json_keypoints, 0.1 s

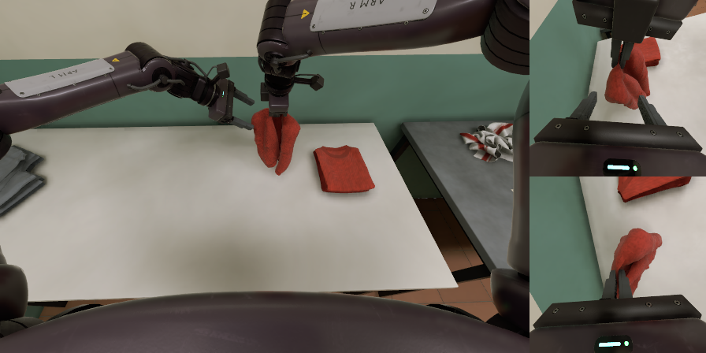R 636 -34 261, 40 -1 -91, -91 1 -40, 4. L 637 48 251, 22 -74 -64, -94 1 -34, 75. Base. Head 0 54. Camera 130 1 638, 58 0 -82, 0 -100 0
{"right": {"points": [587.6, -33.2, 370.3, 647.1, -34.2, 265.4, 625.3, -33.8, 255.7]}, "left": {"points": [609.9, 135.8, 328.1, 592.1, 48.2, 235.2, 681.1, 47.0, 267.4]}, "base": [0.0, 0.0, 0.000], "head": [0.000, 0.949]}

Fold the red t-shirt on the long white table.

{"right": {"points": [587.0, -32.9, 370.6, 645.2, -33.9, 265.2, 626.3, -33.6, 256.7]}, "left": {"points": [612.9, 122.7, 317.0, 597.5, 35.0, 224.7, 682.5, 33.8, 256.0]}, "head": [0.000, 0.947]}
